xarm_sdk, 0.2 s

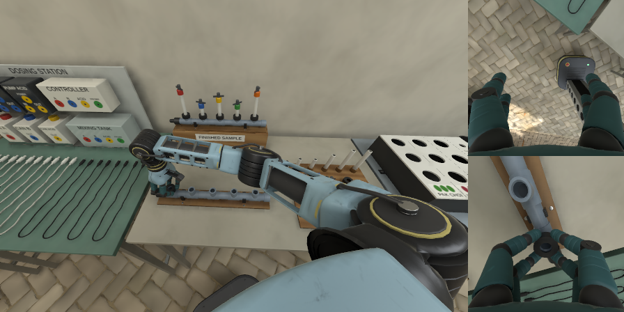R 519 14 870, 0 1 -100, -61 79 1, 12, tips 19 -14 130, 19 14 130, -19 14 130, -19 -14 130. L 328 377 1068, 0 0 -100, 0 -100 0, 112, tips 19 66 131, 19 -66 131, -19 -66 131, -19 66 131. Base. Head -29 47. Camera 124 -37 1390, 59 -34 -73, -49 -87 0
right.set_servo_cartesian([519.0, 14.5, 870.0, 179.7, 0.2, -142.6])
right.set_gripper_position(89)
right.move_thumb(19.2, -14.1, 129.6)
right.move_index(18.6, 13.9, 130.2)
right.move_middle(-18.6, 13.9, 129.9)
right.move_ring(-18.6, -13.8, 130.2)
left.set_servo_cartesian([328.2, 376.7, 1067.6, 180.0, 0.1, 0.0])
left.set_gripper_position(850)
left.move_thumb(18.6, 66.1, 131.0)
left.move_index(18.6, -66.1, 131.1)
left.move_middle(-18.6, -66.1, 131.1)
left.move_ring(-18.6, 66.1, 131.0)
base.move(0.0, 0.0, 0.0)
head.move(-29.4, 46.9)

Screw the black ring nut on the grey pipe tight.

right.set_servo_cartesian([518.3, 14.2, 870.5, 179.7, 0.1, -159.1])
right.set_gripper_position(0)
right.move_thumb(19.2, -15.1, 129.6)
right.move_index(18.6, 14.8, 130.2)
right.move_middle(-18.6, 14.9, 129.9)
right.move_ring(-18.6, -14.8, 130.2)
left.set_servo_cartesian([327.7, 376.7, 1067.8, 180.0, 0.0, 0.0])
base.move(-0.1, -0.1, 0.0)
head.move(-29.3, 46.9)
